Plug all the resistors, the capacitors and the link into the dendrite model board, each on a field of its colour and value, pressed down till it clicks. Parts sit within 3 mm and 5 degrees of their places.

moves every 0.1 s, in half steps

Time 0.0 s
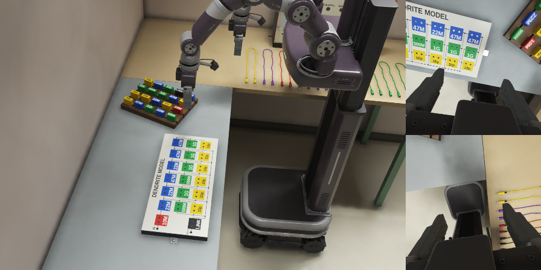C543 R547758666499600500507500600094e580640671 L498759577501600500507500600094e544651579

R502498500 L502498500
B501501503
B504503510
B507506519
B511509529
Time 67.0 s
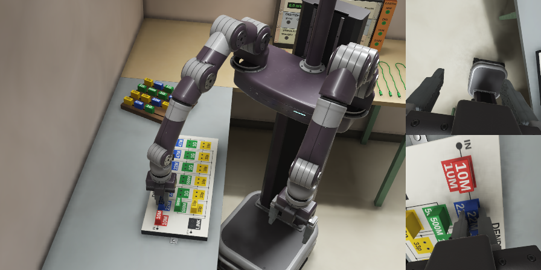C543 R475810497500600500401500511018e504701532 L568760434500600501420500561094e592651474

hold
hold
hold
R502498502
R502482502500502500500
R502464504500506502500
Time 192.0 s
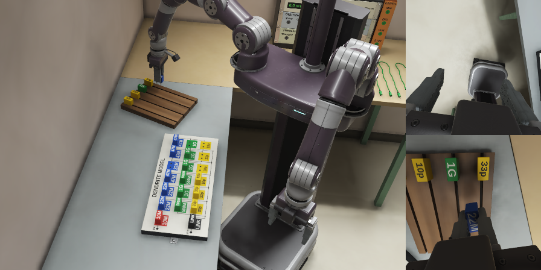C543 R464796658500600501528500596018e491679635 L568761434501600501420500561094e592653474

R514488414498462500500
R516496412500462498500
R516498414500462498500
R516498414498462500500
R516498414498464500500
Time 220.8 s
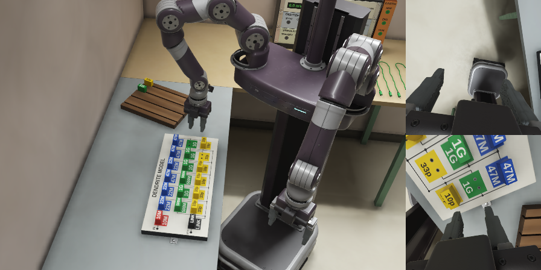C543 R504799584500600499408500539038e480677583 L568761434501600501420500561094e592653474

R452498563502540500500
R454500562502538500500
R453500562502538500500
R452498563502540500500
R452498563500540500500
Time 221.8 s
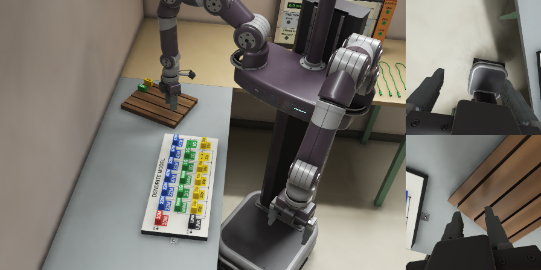C543 R477799618501600500459500591038e483673615 L568761434501600501420500561094e592653474

R451498561500538502500
R453498561500538502500
R455498562502538500500
R454498562502538500500
R454498562502538502500
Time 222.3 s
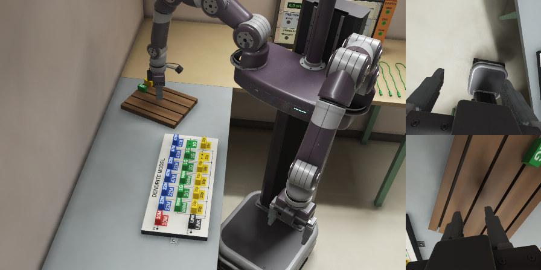C543 R464799635501600500493500600038e484677623 L568761434501600501420500561094e592653474

R454498562500538502500
R453498561500538502500
R454498562502538500500
R453500561502538500500
R455506560500538502500
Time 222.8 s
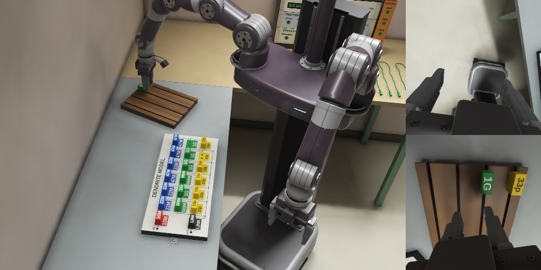C543 R452799650501600500526500597038e484686629 L568761434501600501420500561094e592653474

R461514554500534502500
R473520537502522502500
R488520519502512502500
R497512506
hold
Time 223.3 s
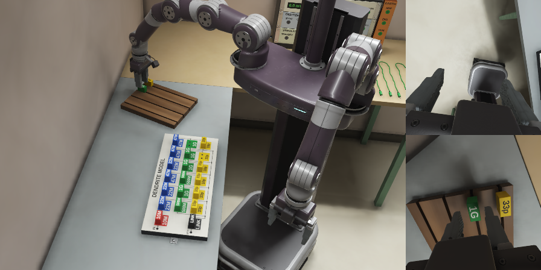C543 R445804661500600500547500588038e484697632 L568761434501600501420500561094e592653474

hold
hold
R504516502
R506532501 L502498500
R504532500
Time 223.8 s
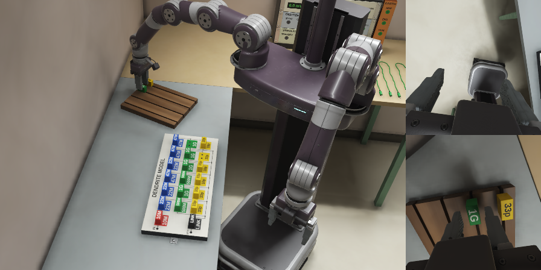C543 R445807661500600500547500588038e484701632 L568761434501600501420500561094e592653474

R502520500500500500500
R504508500
hold
hold
R502498500
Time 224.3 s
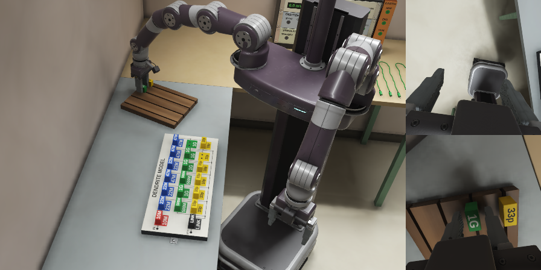C543 R445811661500600500547500588038e484704632 L568761434501600501420500561094e592653474

R502498500500500500462
hold
R502498500
hold
R502494500
R502476500
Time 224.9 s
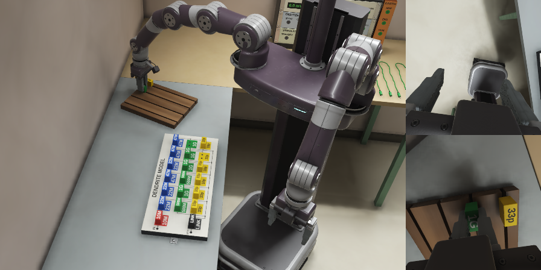C543 R445810661500600500547500588018e484704632 L568761434501600501420500561094e592653474

R502456500500496500500
R507438491500484500500
R516432480498470500500
R527446461498462500500
R537466446500460500500
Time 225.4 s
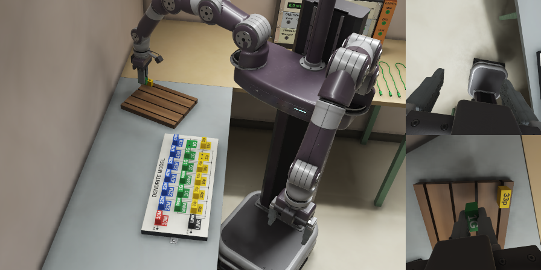C543 R448797656499600500529500596018e484686630 L568761434501600501420500561094e592653474

R543482438500460498500
R544492434498460498500
R546498434498460498500
R546498434500460500500
R544498436500460500500
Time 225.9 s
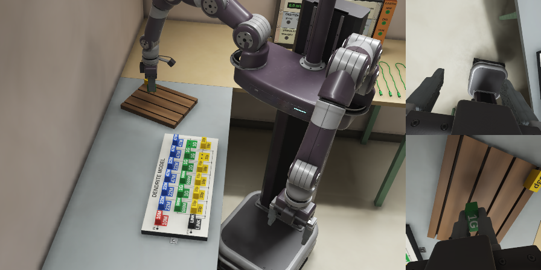C543 R458795640500600500496500600018e484675623 L568761434501600501420500561094e592653474

R544498434498460500500
R544498434498462500500
R544498436500462500500
R544498436500460498500
R546498436500460498500
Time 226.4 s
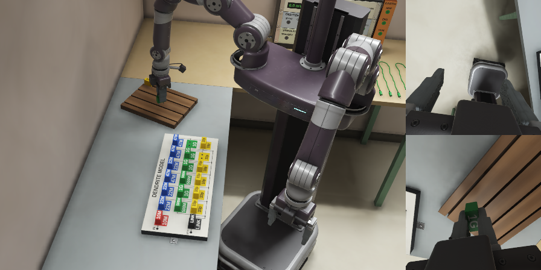C543 R469795622500600500460499592018e483670614 L568761434501600501420500561094e592653474

R544498436498462500500
R544498436498462500500
R544498436500460500500e486496457 Le500502500
R546498436500460500500
R546498436500460500500
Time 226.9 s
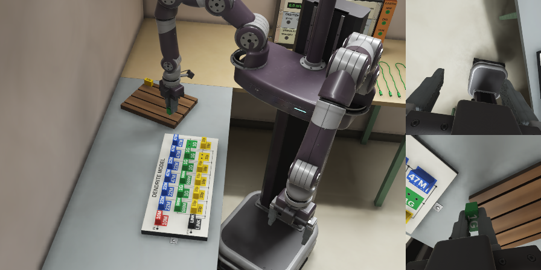C543 R480795604500600501429500570018e481668602 L568761434501600501420500561094e592653474

R544498436498462500500
R542498436498462500500
R544500436498460500500
R544504436498460500500
R542510436498462500500
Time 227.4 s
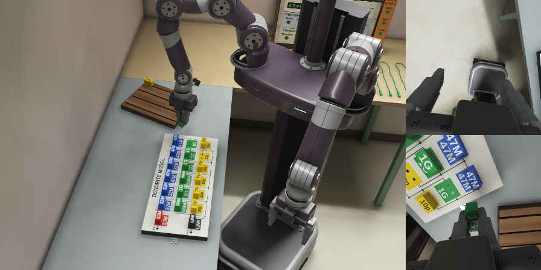C543 R492795585500600500407500536018e480670584 L568761434501600501420500561094e592653474

R537524444498462500500
R532538455500464498500
R518540474500476500500
R507534493498488500500
R502518502
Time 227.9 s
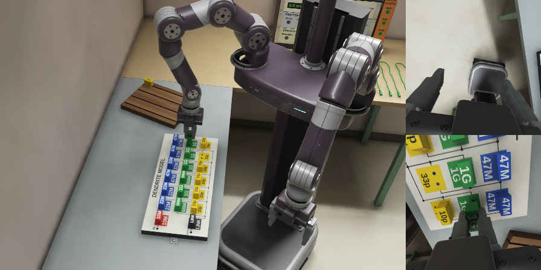C543 R499803575500600501401500512018e480680570 L568761434501600501420500561094e592653475

hold
R502498500500500500500
hold
R500500500
R500502502
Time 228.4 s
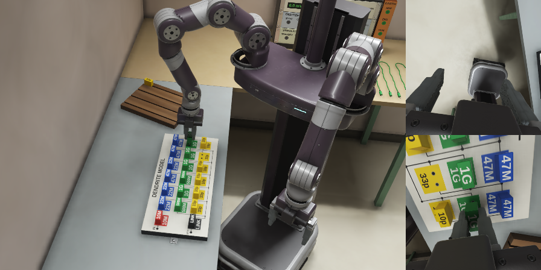C543 R499805575500600500401500510018e480681570 L568761434501600501420500561094e592653474

R500506502
R500508502
R502508500
R502508500
R502508500
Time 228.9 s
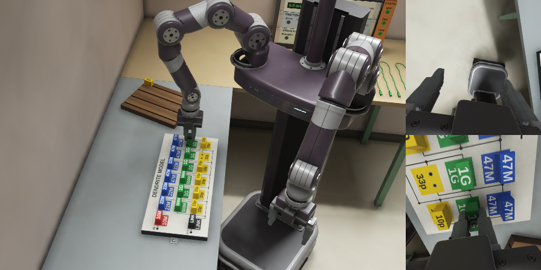C543 R498807575500600500401500511018e480683570 L568761434501600501420500561094e592653474

R502512500
R502512500
R502512500
R502514500
R502512500
